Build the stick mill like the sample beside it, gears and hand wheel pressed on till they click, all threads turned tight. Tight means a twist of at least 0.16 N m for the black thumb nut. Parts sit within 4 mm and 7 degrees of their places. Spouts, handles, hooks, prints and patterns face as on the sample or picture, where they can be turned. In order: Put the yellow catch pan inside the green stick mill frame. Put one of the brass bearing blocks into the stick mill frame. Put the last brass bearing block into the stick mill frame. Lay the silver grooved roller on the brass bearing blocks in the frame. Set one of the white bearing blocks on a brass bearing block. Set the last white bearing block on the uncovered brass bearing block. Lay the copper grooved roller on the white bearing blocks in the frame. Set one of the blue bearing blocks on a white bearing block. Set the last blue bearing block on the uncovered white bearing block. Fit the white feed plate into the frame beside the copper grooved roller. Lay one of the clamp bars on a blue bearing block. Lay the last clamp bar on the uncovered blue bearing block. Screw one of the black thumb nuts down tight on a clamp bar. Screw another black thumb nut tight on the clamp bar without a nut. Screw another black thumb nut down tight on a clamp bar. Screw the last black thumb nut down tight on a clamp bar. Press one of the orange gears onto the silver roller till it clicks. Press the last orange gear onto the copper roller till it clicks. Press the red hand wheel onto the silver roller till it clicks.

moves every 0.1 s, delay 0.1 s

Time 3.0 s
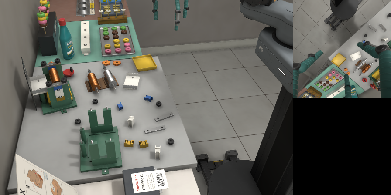C540 R529634535500600500514500401128e564521506

hold
B500495500
B500483500
B500467500
B500454500
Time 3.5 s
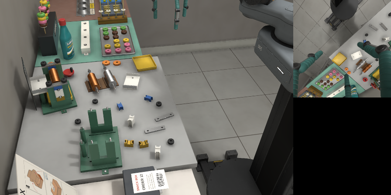C540 R529634539500600501514501401128e564521509

B501447500
B501447500
B500453500
B500465500
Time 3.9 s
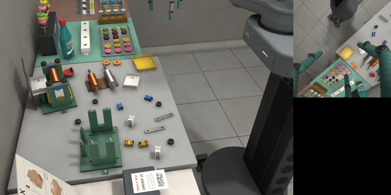C540 R526634560500600500514500401128e560521531

B500481500
hold
hold
hold
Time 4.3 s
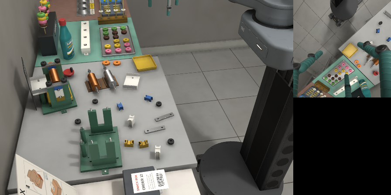C540 R524634569500600500514500401128e559521541

hold
hold
hold
hold
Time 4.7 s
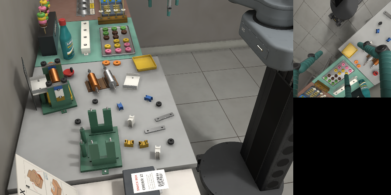C540 R525634569500600500514500401128e559521540

hold
R500505500e500505500
R500514500e500514500
R500521500e500520500
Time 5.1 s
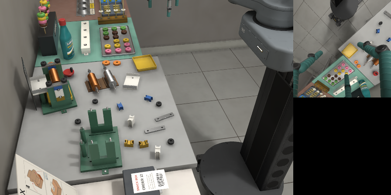C540 R525635569500600500514500401128e559522540

R500522500e500521500
R500518500e501520499
R500511500e501513499
hold
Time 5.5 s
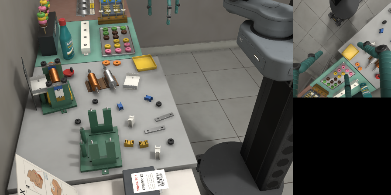C540 R525645569500600500514500401128e559531540

hold
R499504500500496500460
R498510500500491500460
R496517500500483500460
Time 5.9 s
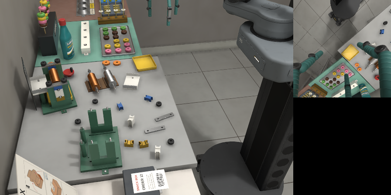C540 R524646569500600500519500402123e559532541

R493523499500475500460
R491529499500469500460
R490533499500466500460
R490534499500464500460
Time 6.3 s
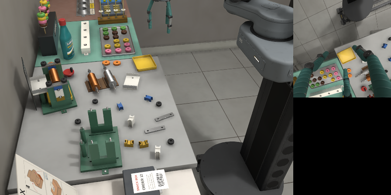C540 R522655569501600500550500413094e553537545

R491534499500464501460
R490534499500463501460
R490534499500463501462
R490534499500464500500
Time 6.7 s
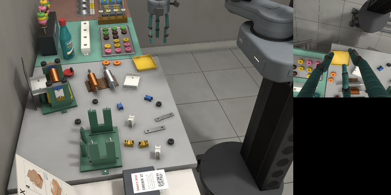C540 R517671568501600500588499453058e544548550

R491533499500464500500
R491530499500467501500
R492526500500472501500
R495518500501480501500
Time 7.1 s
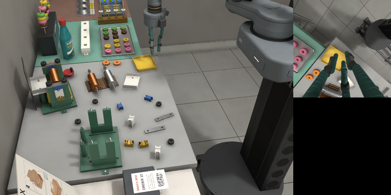C540 R513687568501600499600499510029e537559553

R497510500501488501500
R499504500
R500501500500499500500
hold
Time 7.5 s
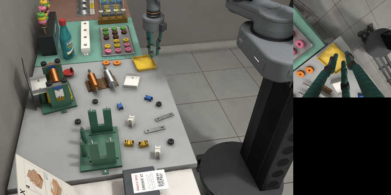C540 R512691568500600500597500525029e535564554

R499500500
hold
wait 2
R500503500
R500508500
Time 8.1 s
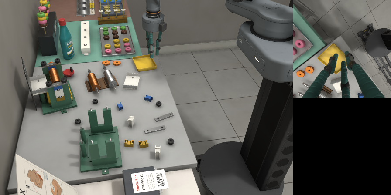C540 R511691568501600500597499525029e535564554

R500513500500500501500
R500517499
R500517500
R499515500500501500500
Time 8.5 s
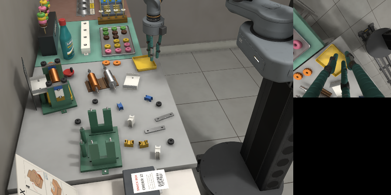C540 R511696568500600500597500525029e534569555

R499509500
R500505500
hold
hold
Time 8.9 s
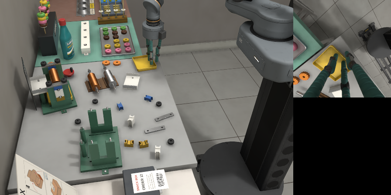C540 R511700568500600500597500525029e532573555

hold
R500500500500500500471
hold
hold
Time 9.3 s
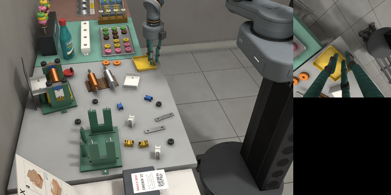C540 R511701568500600500597500525025e532573555

hold
hold
hold
hold
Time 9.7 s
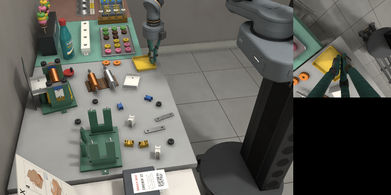C540 R511701568500600500597500525008e532573555

hold
hold
hold
hold
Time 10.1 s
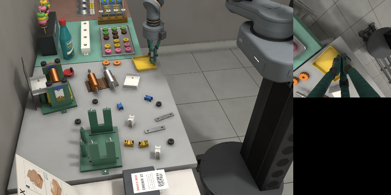C540 R511701568500600500597500525007e532573555

hold
R500496500
R500490499
R499482494
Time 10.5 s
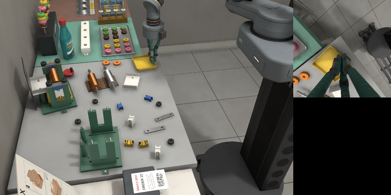C540 R511700568500600500597500525006e533572555

R497476488
R493474476
R490475463500501500500
R488479452
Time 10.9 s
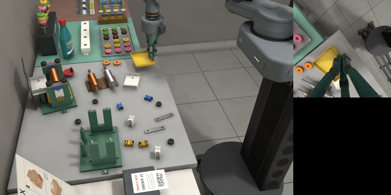C540 R510691562499600500597501525006e533563550

R486483446500501499500
R485484442
R485485442499501500500
R485485443499502500500
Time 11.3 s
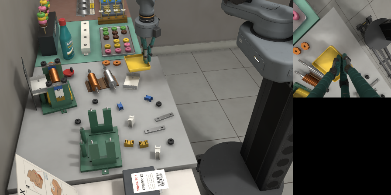C540 R503681536500600501597500523006e528555532

R485484443
R485484443499501500500
R485485443499501500500
R485485443500501500500
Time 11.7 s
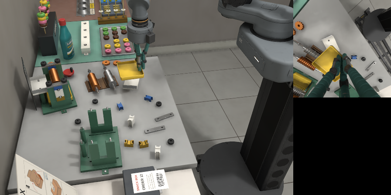C540 R496675511500600501598500520006e525549513

R485484443500501500500
R485484443499501500500
R484485442499501500500
R484487443
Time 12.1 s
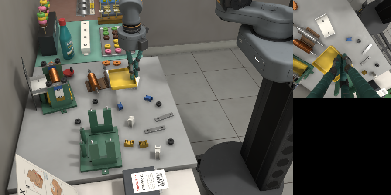C540 R489668489500600501598500519006e524546495

R485489443500502501500
R485492442
R484495441
R484498441499501500500
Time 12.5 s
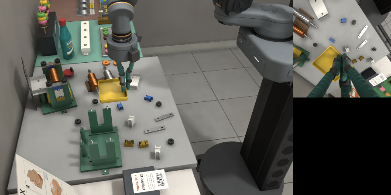C540 R481663461500600501599500517006e522548478

R484500443
R485503448499501501500
R488506457
R492511470500501501500
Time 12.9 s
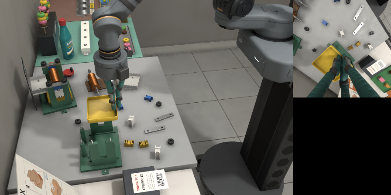C540 R475664437501600501599499515006e519556461

R495517483
R497521493499500501500
R499522498
R500523500
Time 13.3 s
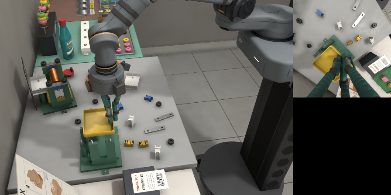C540 R473672430500600501599500514006e516564454

R500524500
R500524500
R500523500
R499523500
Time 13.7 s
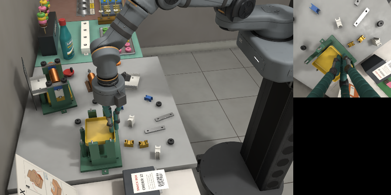C540 R473682430500600501599500514006e514571453

R499523500
R500521500
R500518500
R500512500
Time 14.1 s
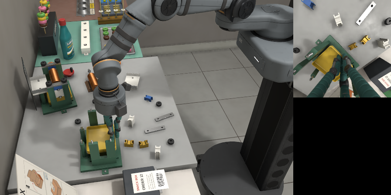C540 R473692430500600500599500514006e512578452

R500507501
R500503501
hold
hold
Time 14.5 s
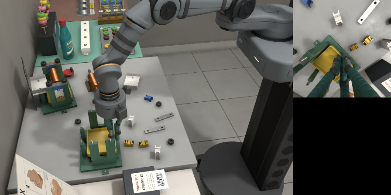C540 R473695430500600500599500514006e511581451

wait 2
R501501499500500501500
R502501498499500502500
R504503497499500503500
R504504497499500503500
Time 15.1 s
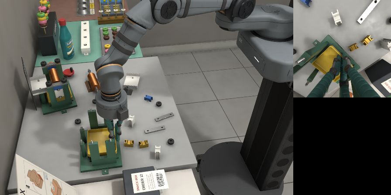C540 R473695430498600500599502514006e512580451

R502506498500500502500
R500507499
R500506500
R500504500
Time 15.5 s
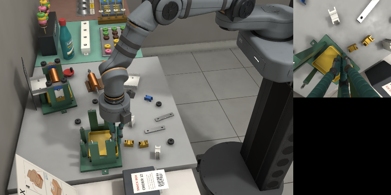C540 R474698429495600499599505514006e512581450

hold
hold
hold
R500502500
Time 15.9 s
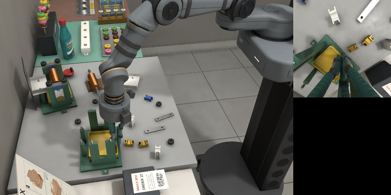C540 R474698429495600500599505514006e512581450

R501499500
R501497500
R500495500
R500496500
hold
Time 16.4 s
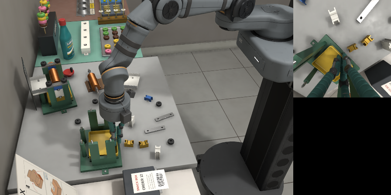C540 R474697429495600499599505514006e512580450

hold
hold
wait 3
R499500501
R499501501499499501500
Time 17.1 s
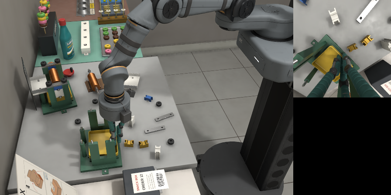C540 R474697429495600499599505514006e512580450

R499504500
R500505500
R500505500
R500505500
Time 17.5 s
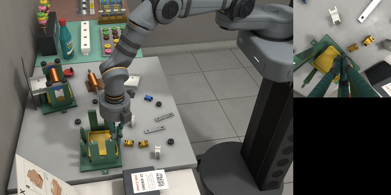C540 R474698429495600499599506515006e512580451

hold
hold
hold
R501502500
R501500500
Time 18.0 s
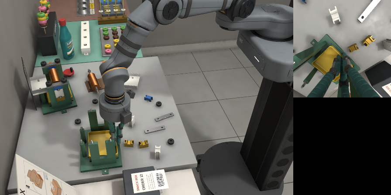C540 R474698429494600499599506515006e512581450

R500497500
R500495501
R500496501
hold
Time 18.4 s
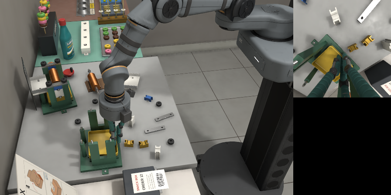C540 R474697429495600499599506515006e512579451

hold
hold
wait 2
R500500499
hold
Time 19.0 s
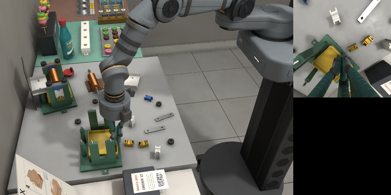C540 R474697429495600499599506515006e512579451

R501501499
R500503499
R500506499
R500505500
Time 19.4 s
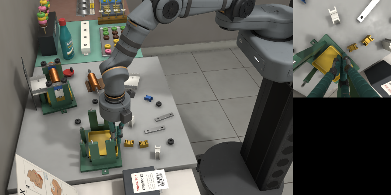C540 R474697429495600499599506515006e512580451

R500504500
R500505500
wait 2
R500502500
R501500500
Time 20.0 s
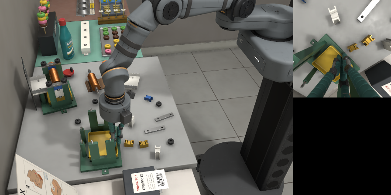C540 R474698429494600499599506515006e512581450

R501497500
R500495500
R500496500
hold
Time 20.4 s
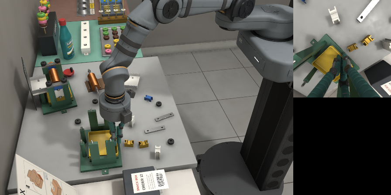C540 R474697429495600499599506515006e512580451

hold
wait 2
R499500500
hold
R499501501
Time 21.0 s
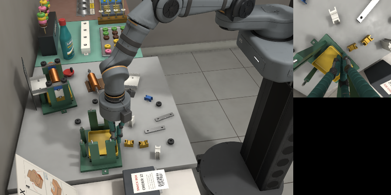C540 R474697429495600499599506515006e512579451

R500504501
R500506500
R500505500
R500505500
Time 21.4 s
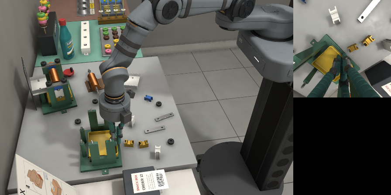C540 R474698429494600499599506515006e512581451

hold
hold
hold
R500502500
R501500500
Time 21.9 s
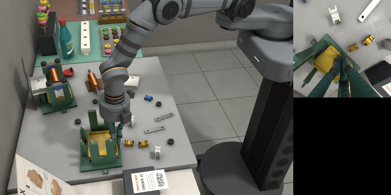C540 R474698429494600498599506515006e512581451

R501497500
R500495500
R500496500
hold
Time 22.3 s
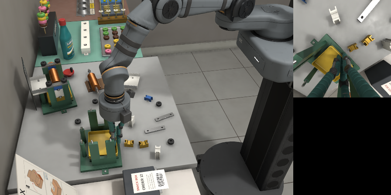C540 R474697429495600499599506515006e512580451

hold
hold
hold
R501500500
R501501500
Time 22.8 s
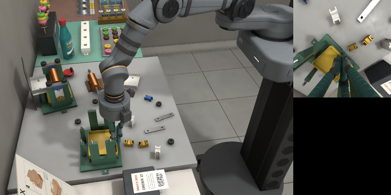C540 R474697429495600499599506515006e512579451

R501504501
R501506501
R500505500
R500505500
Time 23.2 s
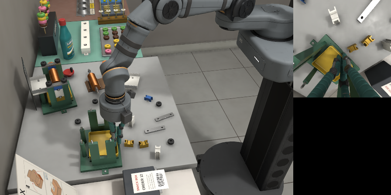C540 R474698429494600499599506515006e512580451

hold
hold
hold
R501502500
R501500500
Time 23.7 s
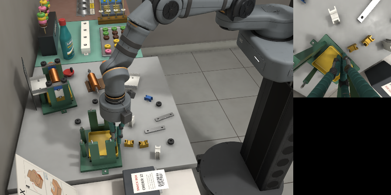C540 R474698429494600498599506515006e512580451

R500497500
R500495500
hold
hold
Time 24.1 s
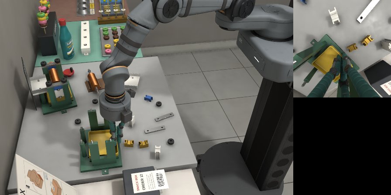C540 R474697429495600499599506515006e512579451

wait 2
R499499500
R499500500
R499501501
R499504500
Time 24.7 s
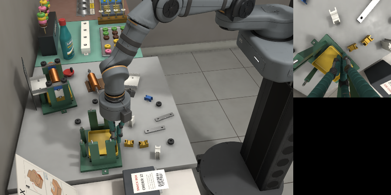C540 R474697429495600499599506515006e512579451

R499506500
R500505500
R500505500
hold
